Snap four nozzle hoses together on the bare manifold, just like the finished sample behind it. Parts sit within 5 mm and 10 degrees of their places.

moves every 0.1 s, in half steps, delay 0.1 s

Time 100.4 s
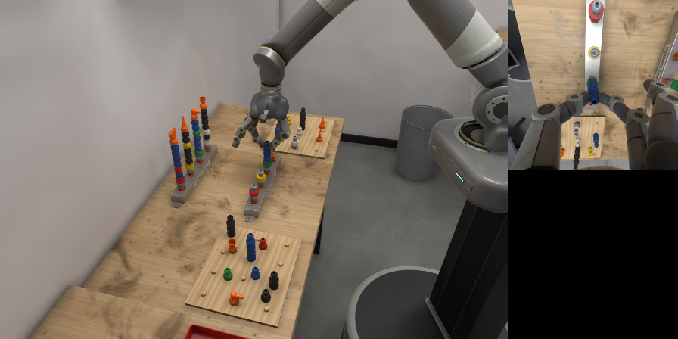C536 R504676520495600501404495528011t500483675i530595676m500518678r470595676e573541487

R501520498t500504499i500503499m500493498r500503499
R501520498i500507497r500507497
Ri500509496r500509495
Ri500508496r500508495
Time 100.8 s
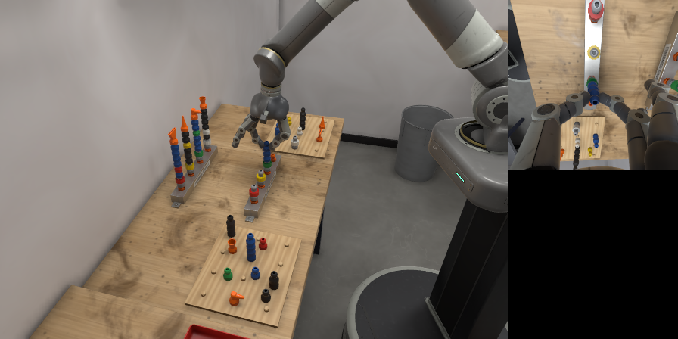C536 R504677520495600502404494528011t500483675i530598675m500518677r470597675e573541487

hold
Ri500504497r500505498
R501510498
R501502498
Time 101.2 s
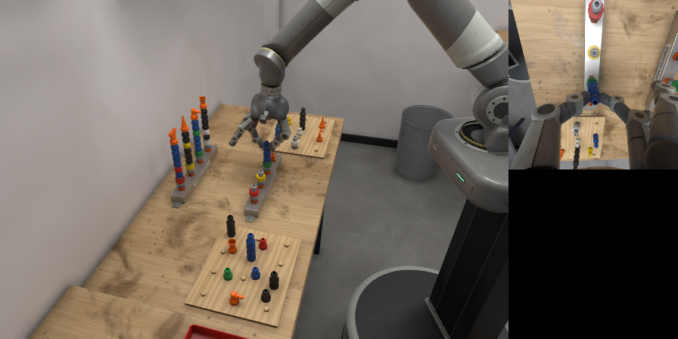C536 R504677520495600502404494528011t500483675i530605671m500518677r470606670e573541487

R500498500
R500494500r500501499
hold
Rt500506498i500497502m500490497r500499500
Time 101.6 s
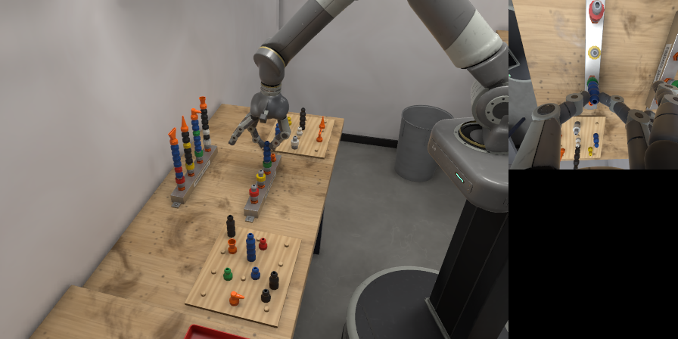C536 R504676520495600501404495528012t500483676i530607670m500518678r470608670e573541487

Rt500507497i500495503m500489496r500496502
Rt500508497i500493504m500488496r500493504
Rt500506498i500495503m500491497r500495503
R500498500t500502499i500501499m500497499r500501500
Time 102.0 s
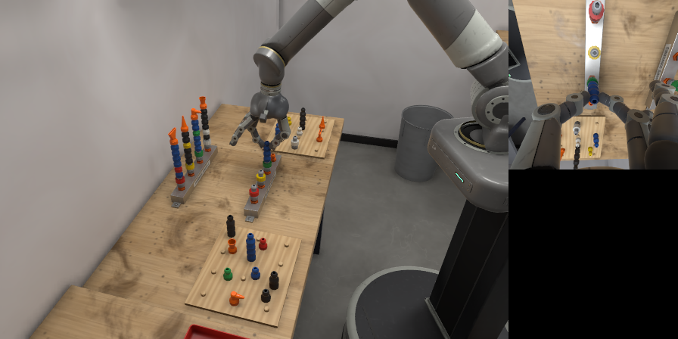C536 R504676520495600501404495528012t500483676i530603672m500518678r470605671e573541487

R500500500t500499500i500505497m500501500r500504497
R500502500t500498500i500505497m500502500
Rt500496500m500504500
Rt500495500m500505500r500502499
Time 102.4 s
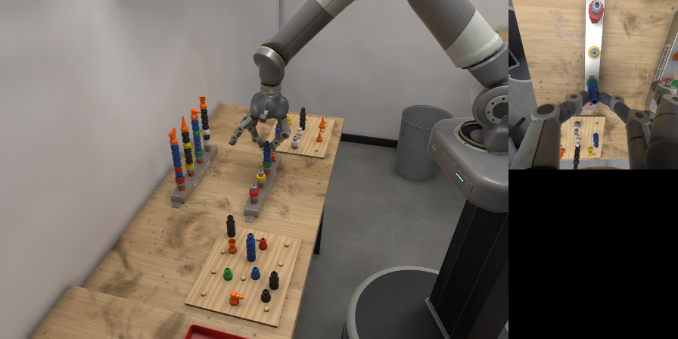C536 R504676520495600501404495528014t500482676i530605671m500519678r470606671e573541487

Rt500490500i500509494m500507500r500508495
Rt500492500i500514491m500504500r500511493
Rt500495500i500515490r500512491
R503490502i500510493r500510492
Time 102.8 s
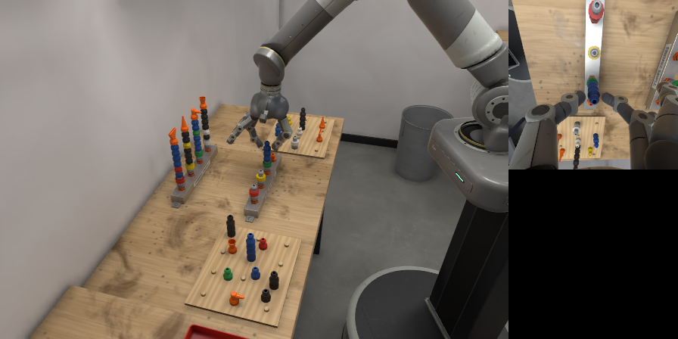C536 R504676520495600501404495528029t500473676i530615664m500526678r470614665e573541487

R506474509i500506495r500508494
R517472532i500503497
R533488557r500503498
R542506576i500503497
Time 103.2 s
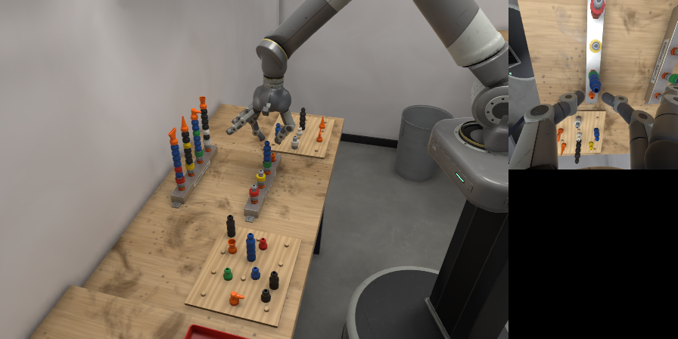C536 R506672525495600502404495528030t500472676i530622659m500526678r470624657e576539487

R545518583
R546526581
R544530580
R544534580i500504496
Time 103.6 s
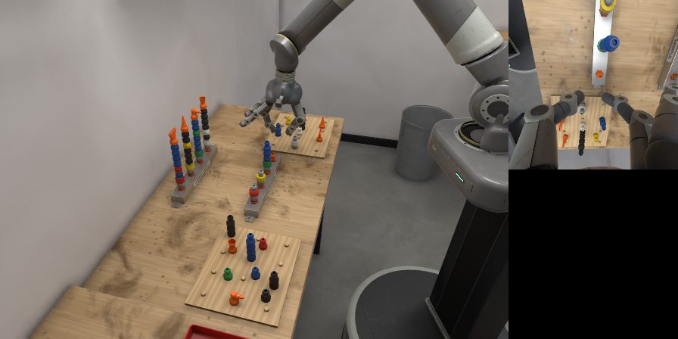C536 R516676543495600501404495528030t500472676i530622659m500526678r470625657e578541497

R545538578501500498500
R543544572
R537546565i500503497
R528542551
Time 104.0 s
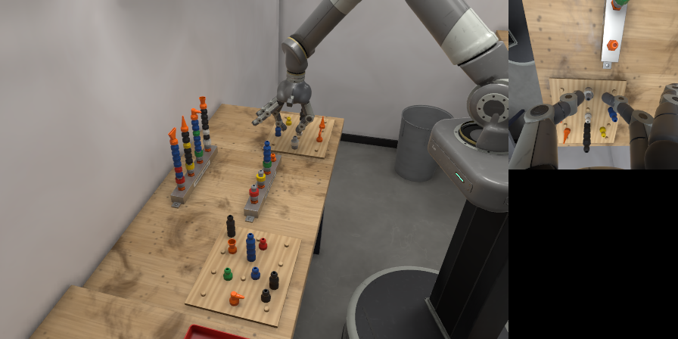C536 R526685559496600501404496528030t500472676i530622659m500526678r470625657e579546508

R517536532
R508524513i500503497
R503510502
hold
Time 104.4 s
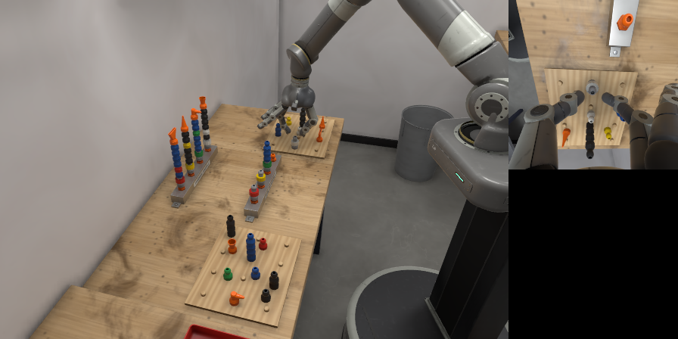C536 R529692565496600501404496528030t500472676i530621660m500526678r470625657e579552514

hold
R500502500i500503497
R500518500
R500532500
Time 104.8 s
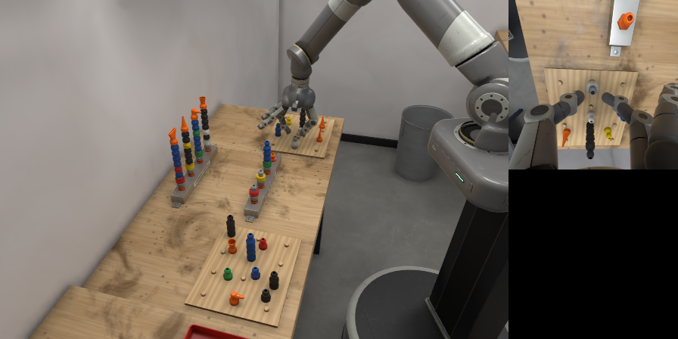C536 R529693565496600501404496528030t500472676i530620661m500526678r470625657e579552514

R500534500i500503497
R500526500
R500514500500500500500i500503497
Ri500503497
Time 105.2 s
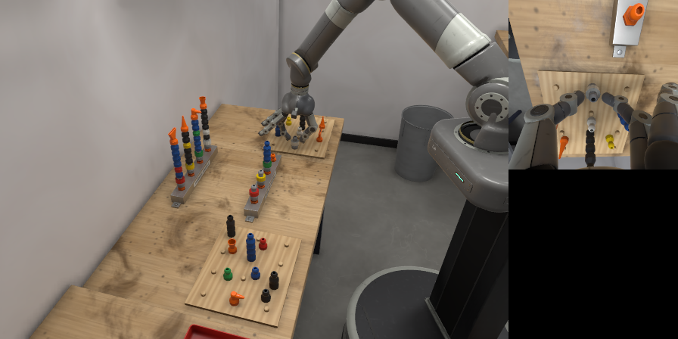C536 R529699565496600501404496528030t500472676i530618662m500526678r470625657e577556516

Ri500506494
hold
Rt500505500m500495500
hold
Rt500505500m500495500
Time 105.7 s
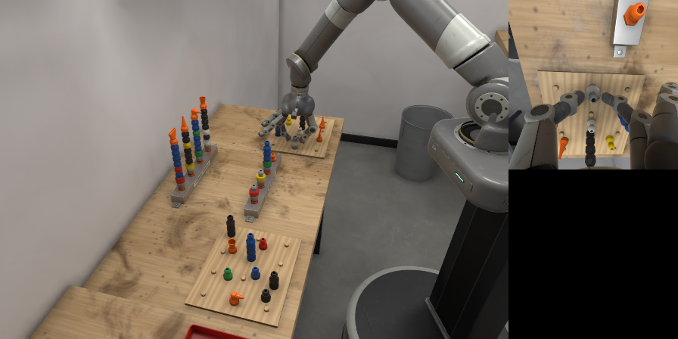C536 R529700565496600501404496528026t500474676i530619662m500524678r470625657e577556517

Rt500505500m500495500
Rt500505500m500495500
Rt500501500m500499500
Rt500503499i500505495m500495498r500499501
Rt500504498i500502498m500492497r500496503
R498496499t500505498i500499500m500492497r500494505
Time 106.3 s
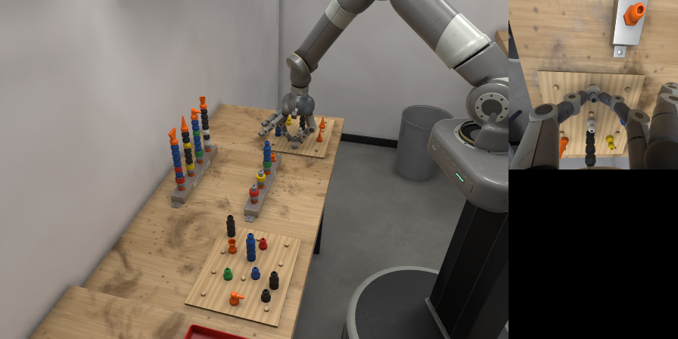C536 R529699565496600501404496528019t500478676i530619662m500520679r470625657e577556517

R498480499t500506498i500499501m500492497r500494505
R496460492i500499500r500492506
R479444471t500506498i500500499m500493497r500492506
R461438448t500506498i500498502m500492497r500492506
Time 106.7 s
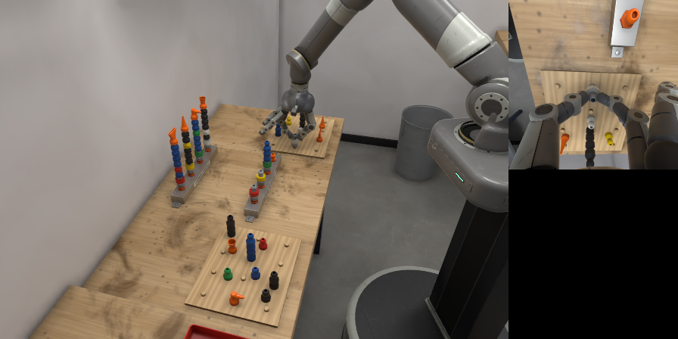C536 R529695565496600501404496528013t500480675i530615665m500517677r470618663e578553515

R446446430t500507498i500492505m500490497r500492505
R440456421r500492505
R439472420i500492505r500492505
R444488424i500492505r500492505
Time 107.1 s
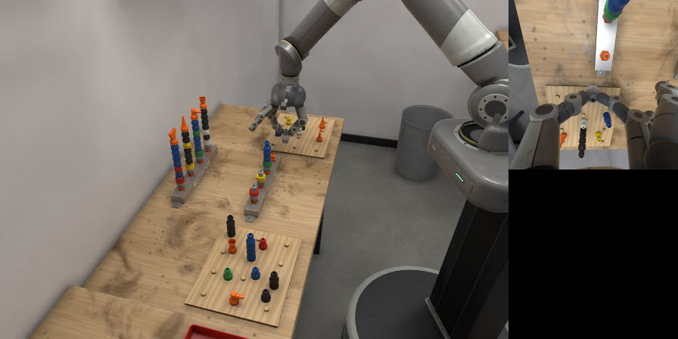C536 R518683551496600501404496528013t500480675i530609669m500517677r470607670e576546503

R459510447i500492505r500493504
R477526469
R491520489
hold
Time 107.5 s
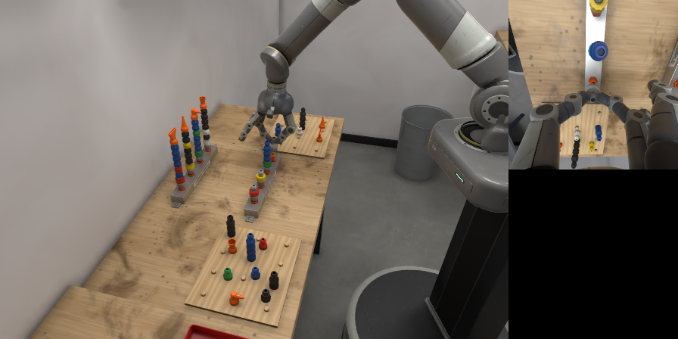C536 R509684538497600501404496528013t500480676i530600674m500517677r470600675e571548497

Ri500499500r500498501
R503500500
R500502500
R500506500i500497501
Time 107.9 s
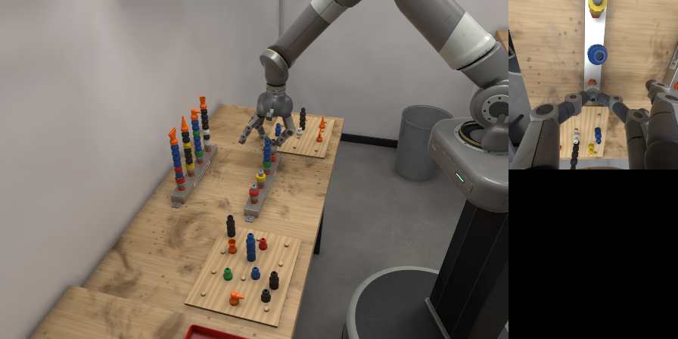C536 R509685538496600501404496528013t500480676i530598675m500517677r470598675e571548497

R502512501
R502518501
R500522500
R500522500
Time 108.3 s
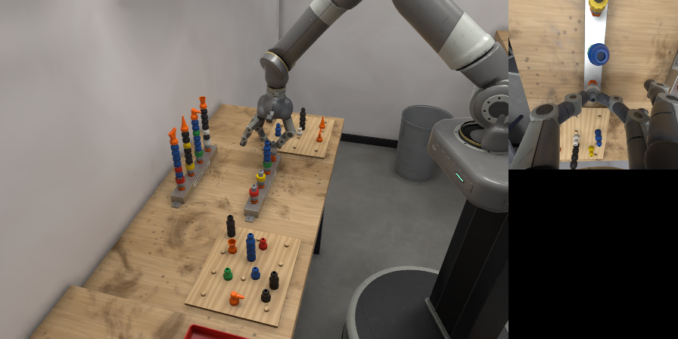C536 R509688538496600501404496528013t500480676i530596676m500517677r470597676e570549498

R500520500
R503518500
R503522500
R503524500
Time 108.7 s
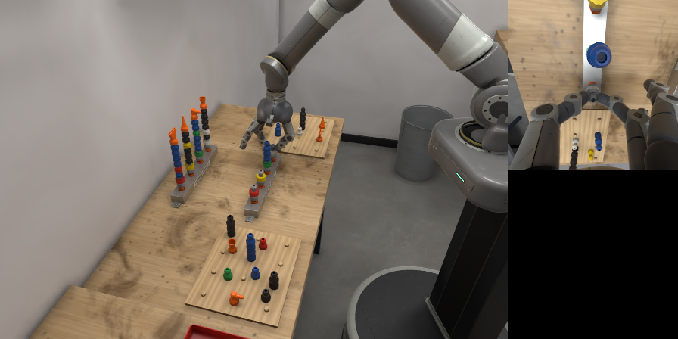C536 R508690538496600501404495528012t500481675i530596676m500517677r470597676e569551499

R503526500
hold
hold
R503514500
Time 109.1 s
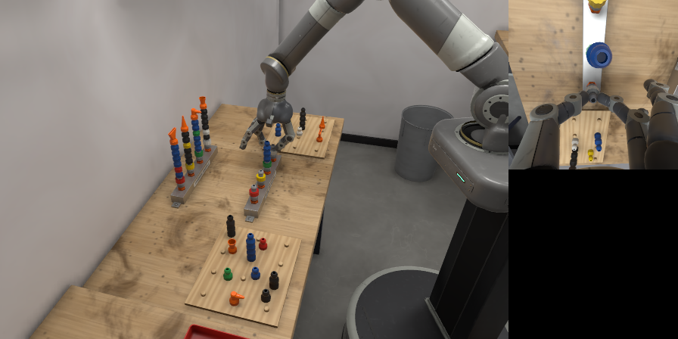C536 R508691538495600502404495528012t500481675i530596676m500517676r470597676e569551499

R503504500
R503498500
R503492500
Rt500507498i500499500m500489496r500499500
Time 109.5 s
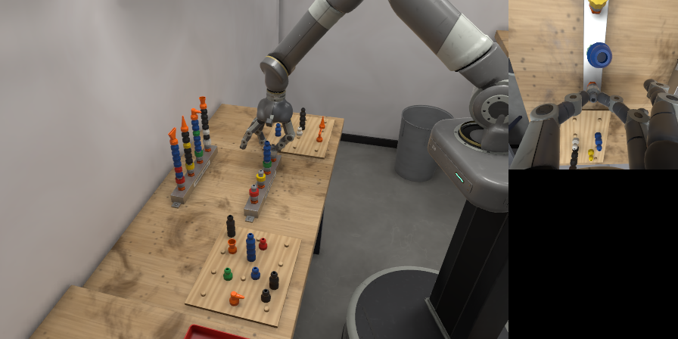C536 R509690538496600501404496528013t500481675i530596676m500517677r470597676e569551499

hold
R500494500
Rm500487495r500498500
Rt500505498m500490496r500499500
R500498500t500502499m500497499
R500500500t500499500m500501500r500502500
Rt500498500m500503500
Rt500497500m500504500r500501500
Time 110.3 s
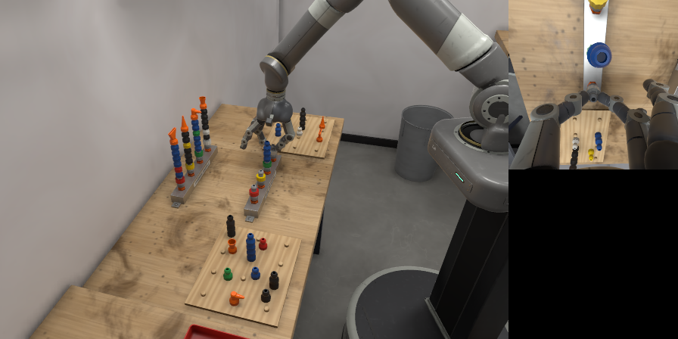C536 R509690538496600501404496528014t500480676i530595676m500518678r470596676e569551499

Rt500496500m500504500
Rt500493500i500514493m500506500r500513492
Ri500520489r500517490
Rt500496500m500503500r500516490
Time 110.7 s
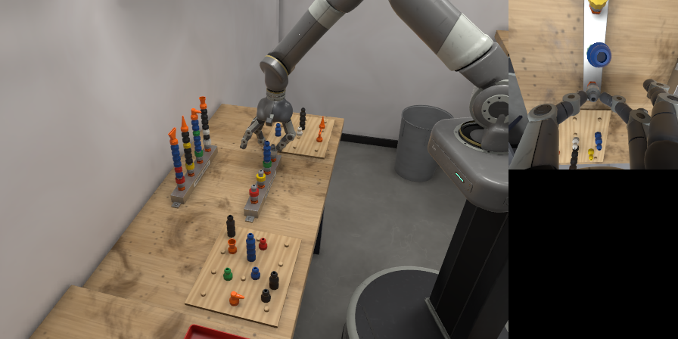C536 R509690538496600501404496528023t500476676i530597675m500523678r470598675e569551499

R501490498i500516489r500515489
R501468498i500512491r500513490
R499442494i500510492
R495424487
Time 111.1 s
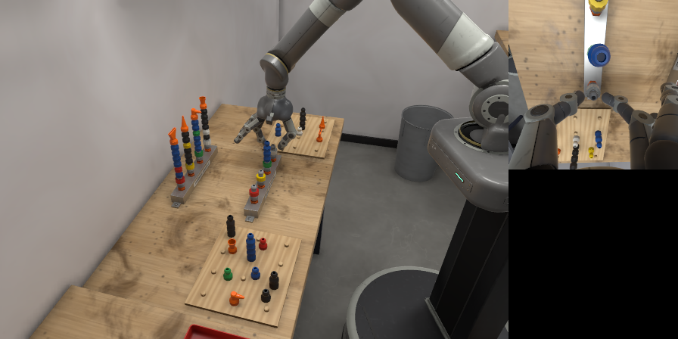C536 R509687538496600501404496528029t500472676i530619662m500525678r470618662e570549498

R487420469r500502498
R479428443
R471446423r500501499
R466466413
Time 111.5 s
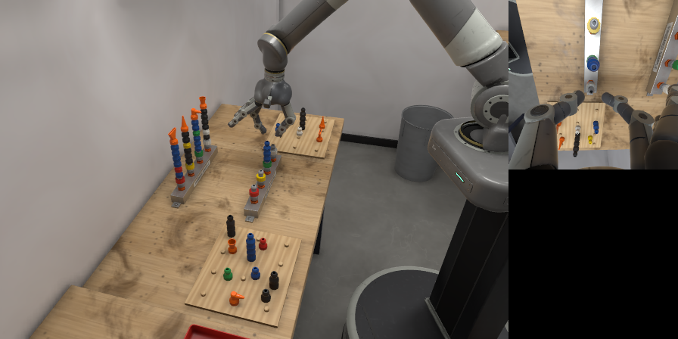C536 R507672533495600501404495528029t500472676i530624657m500525678r470624658e576540490

R464484409
R465498407
R464506406
R464512406
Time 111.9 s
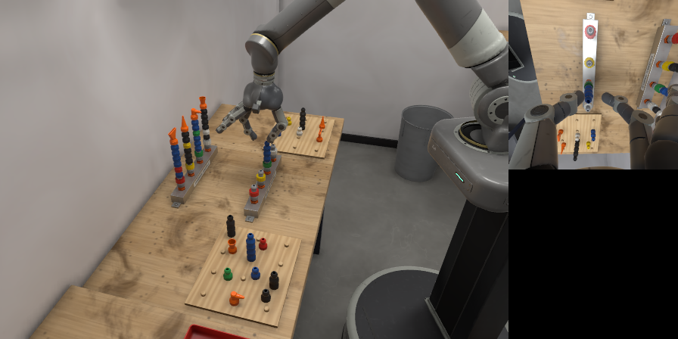C536 R498666511496600501404496528029t500472676i530624657m500525678r470625657e575538480

R465516407
R465520407
R464524409
R466530410499500502500
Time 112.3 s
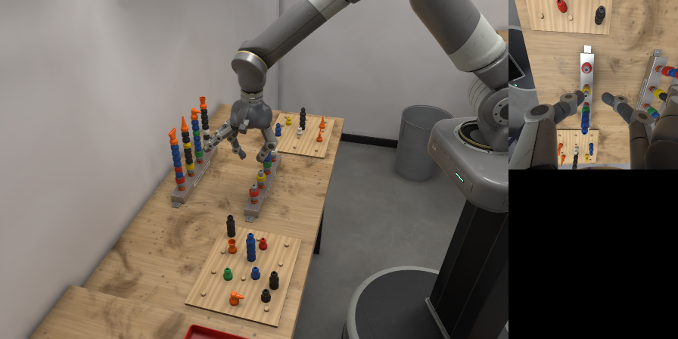C536 R491668493496600501404496528029t500472676i530624657m500525678r470625657e570540471

R466534410
R467536411
R468540417
R471544423
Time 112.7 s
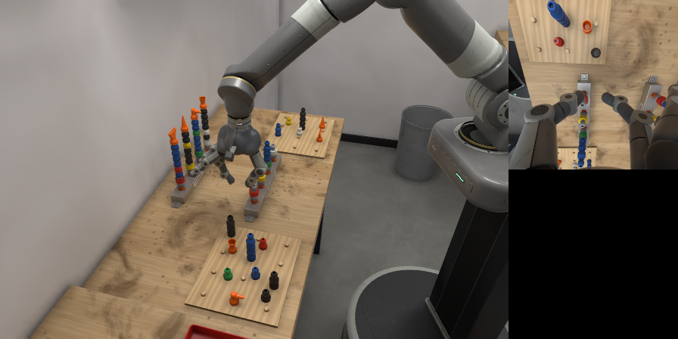C536 R482676470496600501404496528029t500472676i530624657m500525678r470625657e563547462

R476542437
R484536457500500503500
R492524477
R499510492
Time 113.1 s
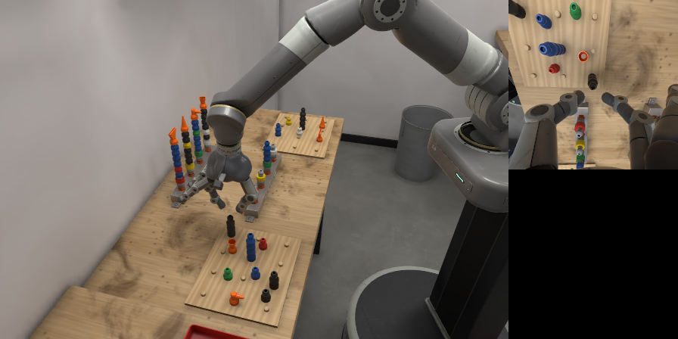C536 R477685457496600502404496528029t500472676i530624657m500525678r470625657e557554455

hold
hold
hold
R500512500
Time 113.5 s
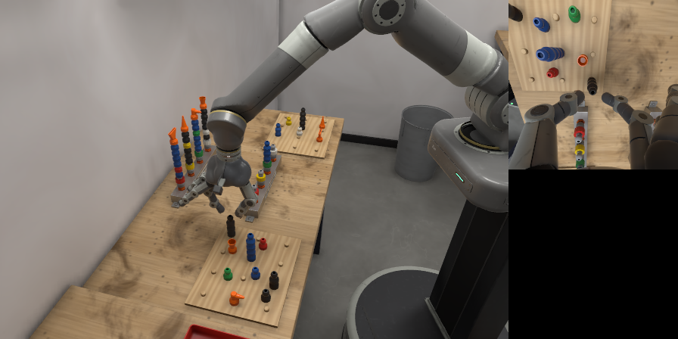C536 R477687456495600501404495528029t500472676i530624657m500525678r470625657e556555455

R499522502
R499528502
R502530501
R502524501
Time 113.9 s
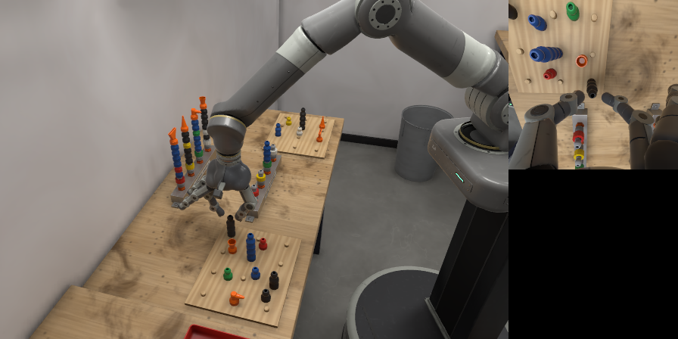C536 R476691456495600501404495528029t500472676i530624657m500525678r470625657e555557455

R500516500
R500508500
hold
R500500500
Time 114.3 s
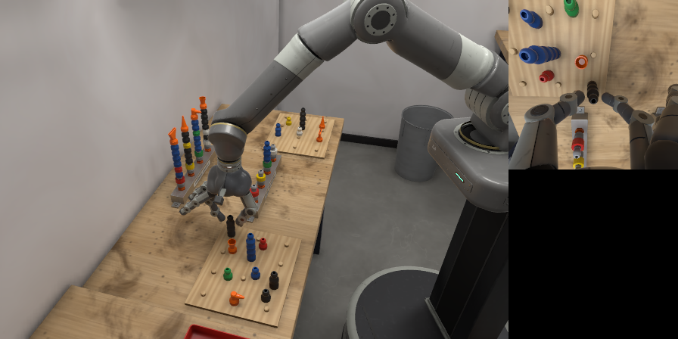C536 R477695456495600501404495528029t500472676i530624657m500525678r470625657e553560455

hold
Rt500505500m500496500
Rm500495500
Rt500505500m500495500
Rt500505500m500495500
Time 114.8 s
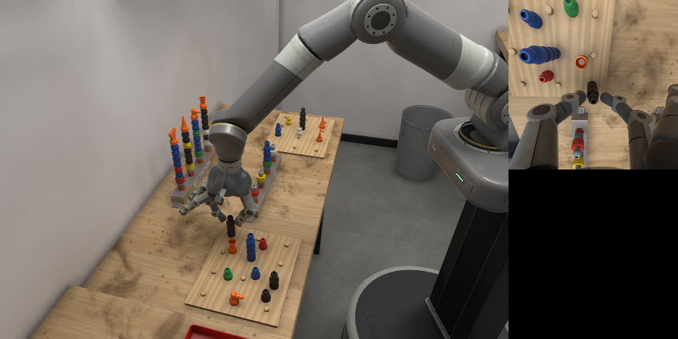C536 R477695456495600501404495528024t500475676i530624657m500523678r470625657e553560455

Rt500505500m500495500
Rt500505500m500495500
Rt500505500m500495500
Rt500502499m500496499
Rt500504498i500496503m500492497r500496504
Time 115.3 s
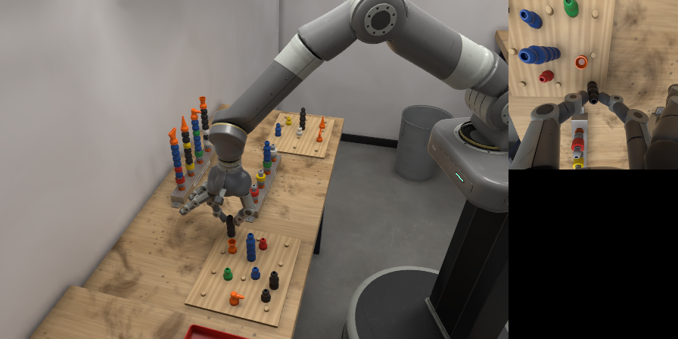C536 R477695456495600501404495528014t500480676i530624657m500518679r470625657e553560455

Ri500493506m500492496r500493506
R500496500t500507498i500492506m500491497r500493506
R502478501i500492506r500493505
R503458507i500492506r500493505
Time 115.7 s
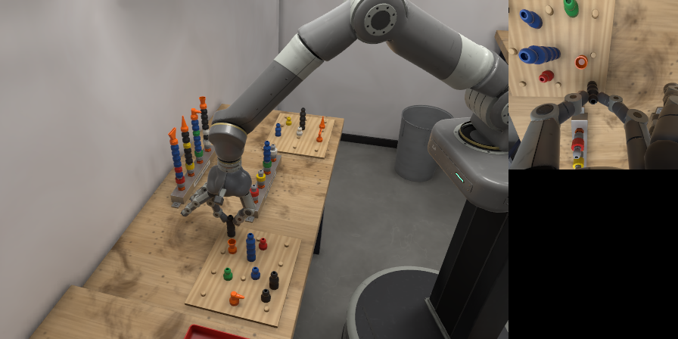C536 R477695456495600501404495528013t500480676i530619662m500517678r470619662e554559455

R511436522t500506498i500494504m500491497r500493505
R521424544i500494504r500493505
R529424562
R535432576
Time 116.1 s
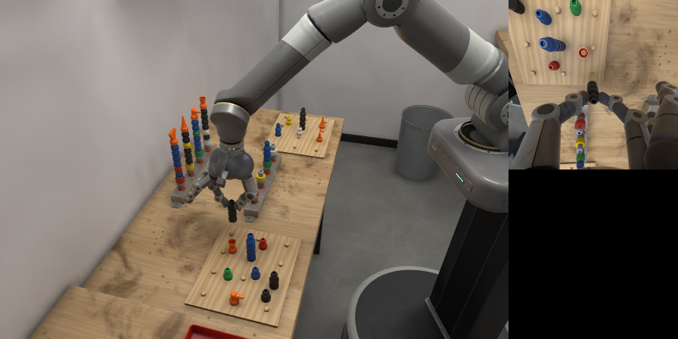C536 R479682461495600502404494528012t500481676i530610668m500517679r470612667e560551457

R539444584
R540452589
R540460592
R542470593
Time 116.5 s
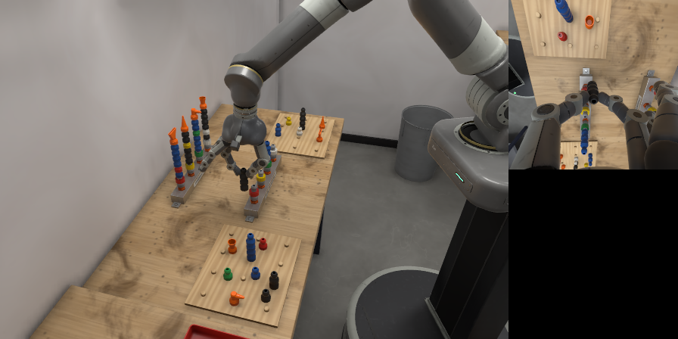C536 R486670476494600501404494528012t500481676i530608669m500517679r470609669e569540466

R542490593
R539510584
R524528556
R512536525501500498500
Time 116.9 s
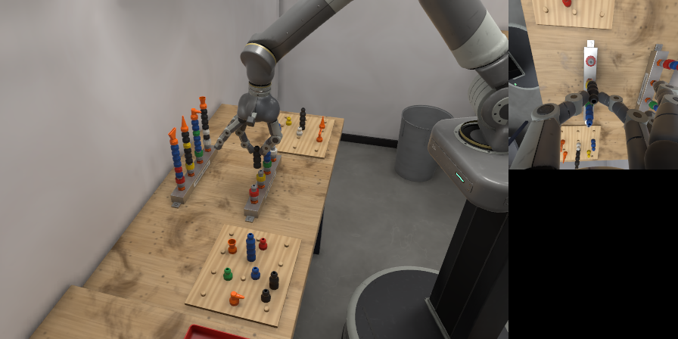C536 R497666499495600501404495528012t500481676i530608669m500517679r470609669e575536474

R504526508
hold
hold
hold
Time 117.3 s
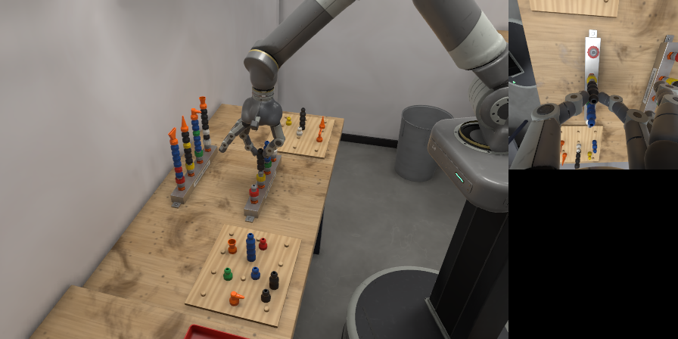C536 R498671502496600501404495528012t500481676i530608669m500517679r470609669e573538477

R497504498
R497510498
R498518499
R500520500
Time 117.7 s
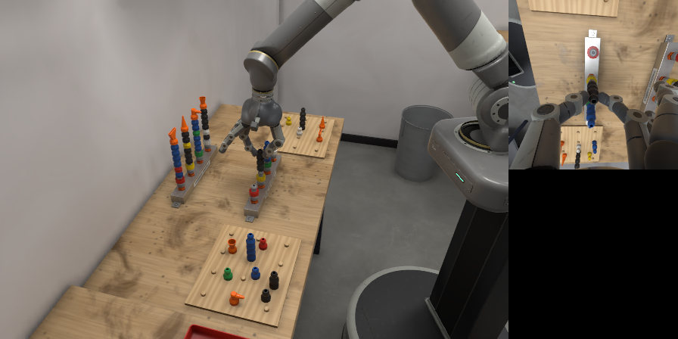C536 R498672502496600502404495528012t500481676i530608669m500517679r470609669e572539476

R500520500
R501520498
R501516498
R501516498
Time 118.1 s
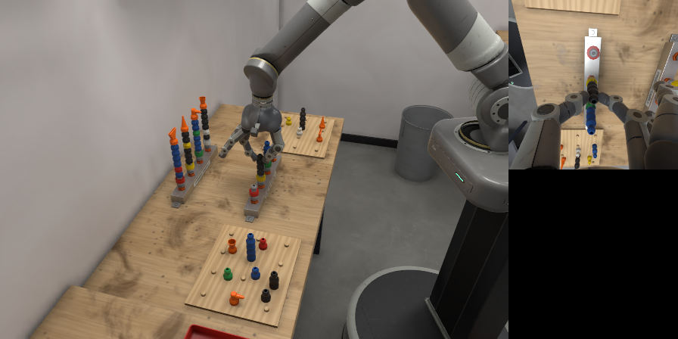C536 R498676502495600502404495528012t500481676i530608669m500517678r470609669e570541477

R500520500
R500520500
hold
hold
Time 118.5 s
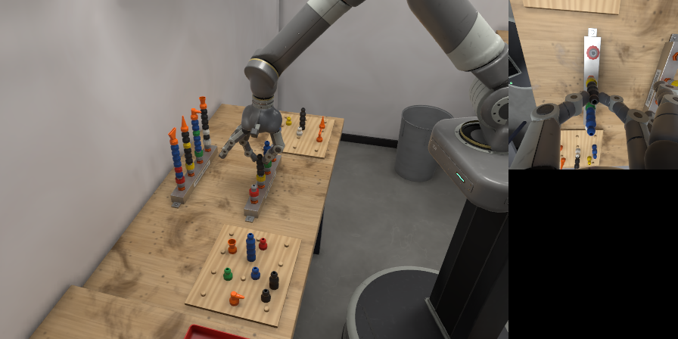C536 R498677502495600502404495528012t500482675i530608669m500517678r470609669e570541477

R501510498
R501502498
R500498500
R498494499
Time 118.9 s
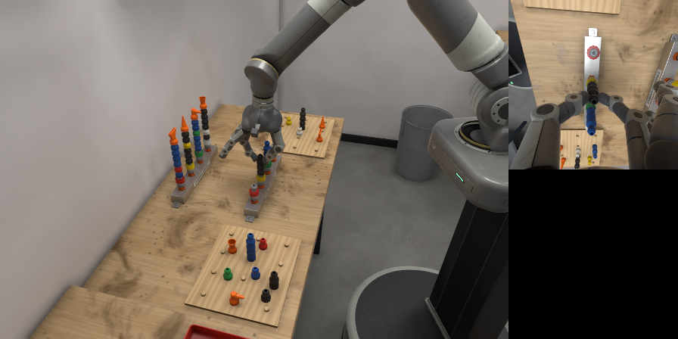C536 R498677502495600502404495528012t500481676i530608669m500517678r470609669e570541477

hold
hold
Rt500508497i500497502m500491496r500497502
Ri500495503m500489496r500495503
Rt500507498m500492497r500496502
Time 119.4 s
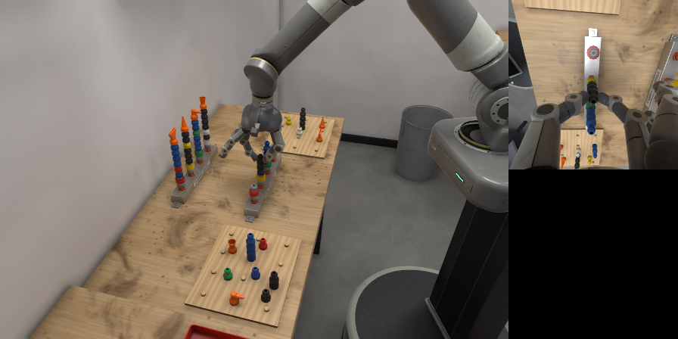C536 R498676502496600502404495528012t500481676i530608669m500516678r470608669e570541477

R501498498t500502499i500501500m500497499r500501500
R501500498t500499500i500504498m500501500r500504498
R500502500t500497500m500502500
Rt500496500m500503500
Rt500495500m500505500
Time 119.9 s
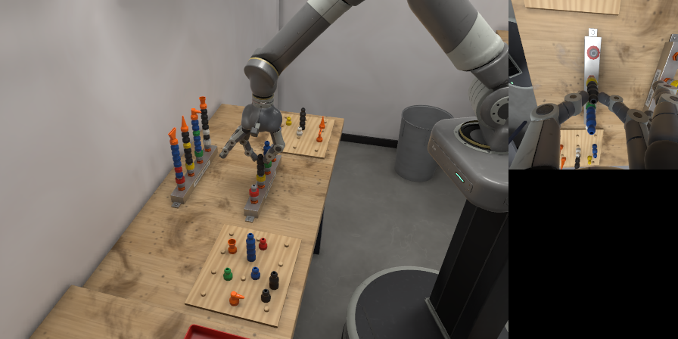C536 R498676502495600502404495528015t500480676i530608670m500518678r470608670e570541477

Rt500492500i500508494m500508500r500508494
R500500500t500495500i500512491r500510492
Ri500513490m500504500r500511491
R499490494i500510493r500509492
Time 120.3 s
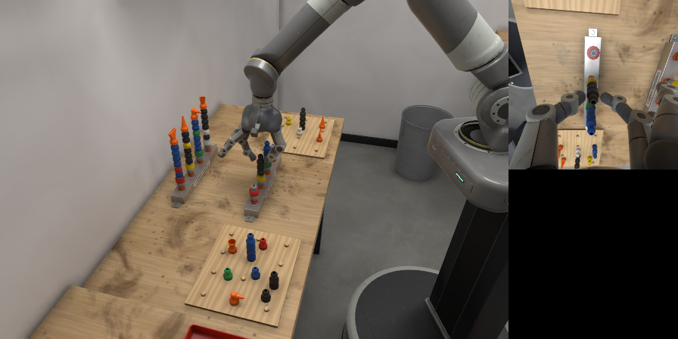C536 R498676502495600502404495528028t500473676i530614665m500524678r470614666e570541477

R498474486500502500500i500506495r500507494
R491466464500506500500
R484474432500510500500
R477484411500512500500i500504496
